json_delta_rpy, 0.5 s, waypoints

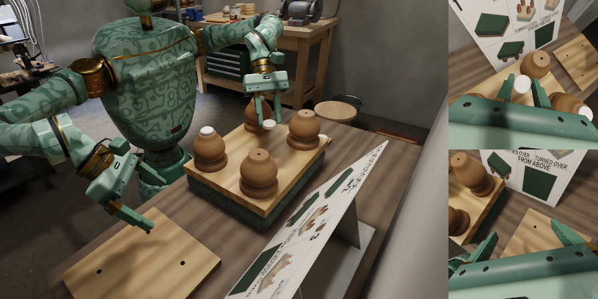R 575 -382 178, 47 40 -79, 65 -76 0, 110. L 633 -34 226, 44 -43 -78, -70 -71 -1, 36. Base. Camera 952 -550 568, -56 59 -58, 75 65 -7

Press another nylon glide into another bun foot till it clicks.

{"right": {"position": {"x": -0.2, "y": 0.2, "z": 0.1}}, "left": {"position": {"x": 5.2, "y": -64.4, "z": -2.7}, "rotation": {"roll": -0.2, "pitch": -0.4, "yaw": -2.9}, "grip": 0.24}, "base": {"forward": -0.1, "left": -0.1, "turn_left": 0.0}}
